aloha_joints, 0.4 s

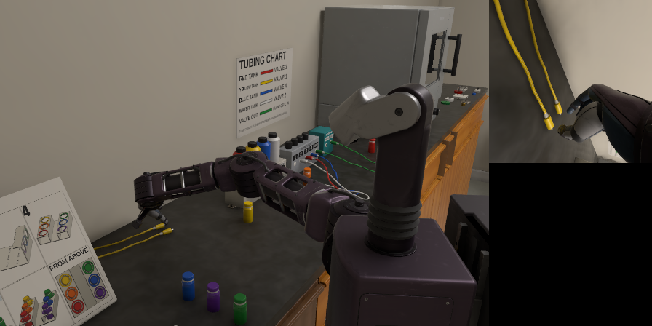R joints 95 56 -115 58 51 -71 44, 528 -576 51, -39 -46 -80, 76 -65 0, 13, tips 13 21 105, 13 57 105, 5 37 63, -8 34 55, -18 33 50. Torso joints 705. Base. Camera 207 568 653, 7 -93 -35, -100 -8 1
[1.658, 0.985, -1.999, 1.007, 0.885, -1.239, 0.760, 0.17, 0.013, 0.021, 0.105, 0.013, 0.057, 0.105, 0.005, 0.037, 0.063, -0.008, 0.034, 0.055, -0.018, 0.033, 0.050, 0.705, 0.000, 0.000, 0.000]

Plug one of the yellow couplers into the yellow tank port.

[1.570, 0.922, -1.989, 0.897, 0.903, -1.251, 0.839, 0.17, 0.013, 0.021, 0.105, 0.013, 0.058, 0.105, 0.005, 0.036, 0.062, -0.008, 0.034, 0.055, -0.018, 0.033, 0.050, 0.705, 0.000, 0.000, 0.000]
